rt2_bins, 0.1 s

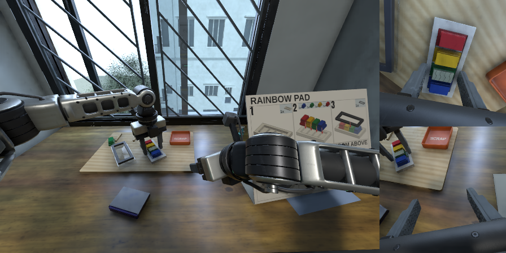R 410 48 101, 56 46 -69, 63 -78 0, 80. L 493 273 37, 0 0 -100, 78 -62 0, 52. Base. Camera 127 24 378, 84 23 -50, 26 -96 0

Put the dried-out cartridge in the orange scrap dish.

0 128 128 128 128 128 128 70 128 128 128 128 128 128 226 128 128 128
